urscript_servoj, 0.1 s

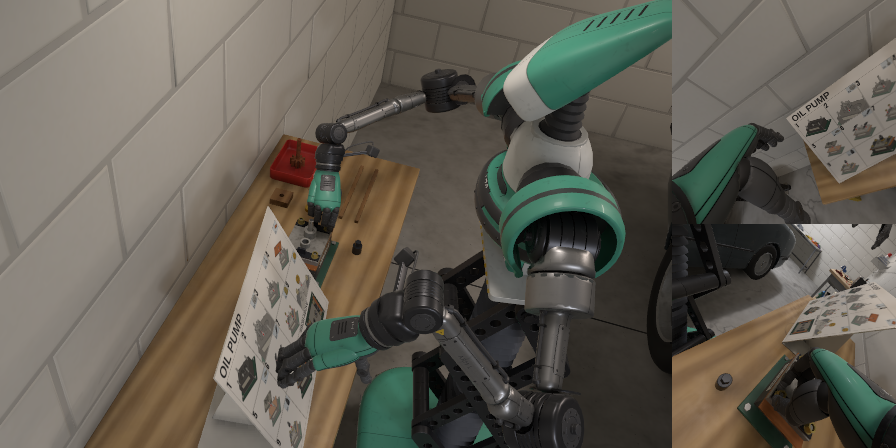R joints 48 53 -63 101 96 -65 -59, 402 -135 86, -1 0 -100, -7 100 0, 0, tips 17 36 124, 17 57 124, 7 44 64, -10 41 57, -22 41 52. L joints 2 57 41 118 66 -101 4, 371 465 343, 0 0 -100, -100 0 0, 96, tips 15 12 123, 21 -106 124, 4 -106 125, -13 -107 122, -28 -104 102. Torso joints 370. Base. Camera 390 1023 1132, 0 -74 -67, -99 -9 11
servoj([0.8379, 0.9242, -1.0984, 1.7585, 1.6703, -1.1260, -1.0381]) # right
rq_move(255) # right
set_thumb([0.017, 0.036, 0.124]) # right
set_index([0.017, 0.057, 0.124]) # right
set_middle([0.007, 0.044, 0.064]) # right
set_ring([-0.010, 0.041, 0.057]) # right
set_little([-0.022, 0.041, 0.052]) # right
servoj([0.0303, 0.9869, 0.7163, 2.0533, 1.1549, -1.7672, 0.0675]) # left
rq_move(0) # left
set_thumb([0.015, 0.012, 0.123]) # left
set_index([0.021, -0.106, 0.124]) # left
set_middle([0.004, -0.106, 0.125]) # left
set_ring([-0.013, -0.107, 0.122]) # left
set_little([-0.028, -0.104, 0.102]) # left
set_torso([0.370])
set_base([0.000, 0.000, 0.0000])

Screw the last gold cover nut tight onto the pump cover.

servoj([0.8343, 0.9252, -1.0957, 1.7593, 1.6628, -1.1076, -1.0170]) # right
rq_move(254) # right
set_thumb([0.017, 0.037, 0.123]) # right
set_index([0.016, 0.059, 0.124]) # right
set_middle([0.007, 0.044, 0.065]) # right
set_ring([-0.010, 0.041, 0.058]) # right
set_little([-0.022, 0.041, 0.053]) # right
servoj([0.0318, 0.9894, 0.7125, 2.0502, 1.1545, -1.7648, 0.0676]) # left
set_base([0.000, 0.000, -0.0003])
